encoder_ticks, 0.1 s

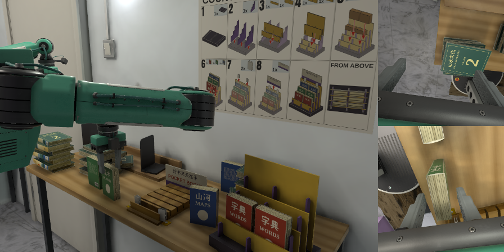R joints 81 28 -97 124 79 -85 11, 396 -49 889, -2 1 -100, 100 -6 -2, 50. L joints 133 85 -117 114 -81 102 -151, 442 491 1096, 1 0 -100, 0 -100 0, 110. Torso joints 627. Base. Camera -147 -945 1283, 70 67 -24, 69 -73 -1
2975,2364,942,3464,2941,1085,2173,50,3563,3016,714,3342,1130,3213,328,110,627,0,0,2048

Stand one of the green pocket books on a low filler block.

2971,2364,939,3463,2936,1088,2173,50,3563,3016,713,3342,1130,3213,328,110,627,0,0,2048
